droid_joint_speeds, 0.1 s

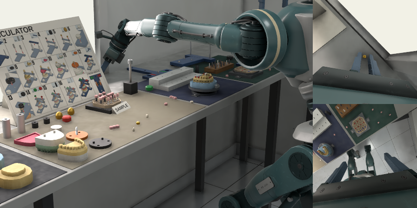R joints 143 39 -103 109 -44 97 -111, 325 -136 291, 0 0 -100, 0 -100 0, 110. L joints 92 24 -113 34 -101 66 71, 705 399 26, 33 43 -84, 80 -60 1, 20. Torso joints 272. Base. Camera -1057 1313 553, 79 -53 -31, -56 -83 0

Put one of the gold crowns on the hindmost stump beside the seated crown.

[0.00, -0.01, 0.00, 0.00, 0.00, 0.00, 0.00, 0.00, -0.09, -0.06, 0.02, -0.16, 0.02, -0.07, -0.07, 0.82, 0.000, 0.000, 0.000, 0.00]
